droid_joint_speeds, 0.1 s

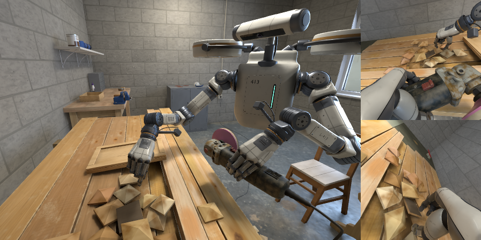R joints 30 36 -12 81 51 -57 -30, 577 -282 940, 27 -7 -96, 85 48 20, 17, tips 15 24 125, 15 69 125, 6 44 75, -10 40 66, -21 39 60. L joints 33 28 -37 118 47 -77 40, 414 -7 999, -16 -41 -90, -93 37 0, 59, tips 15 -7 125, 20 -82 125, 3 -82 125, -13 -81 122, -27 -97 106. Torso joints 640. Camera 926 92 1317, -81 -50 -31, -53 85 0

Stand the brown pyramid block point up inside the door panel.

[-0.11, -0.07, 0.05, -0.15, 0.03, 0.46, -0.28, 0.82, 0.000, 0.000, 0.000, 0.000, 0.000, 0.000, 0.000, 0.000, 0.000, 0.000, 0.000, 0.000, 0.000, 0.000, 0.000, 0.00, 0.00, 0.00, 0.00, 0.00, 0.00, 0.00, 0.53, 0.000, 0.000, 0.000, 0.000, 0.000, 0.000, 0.000, 0.000, 0.000, 0.000, 0.000, 0.000, 0.000, 0.000, 0.000, 0.000]
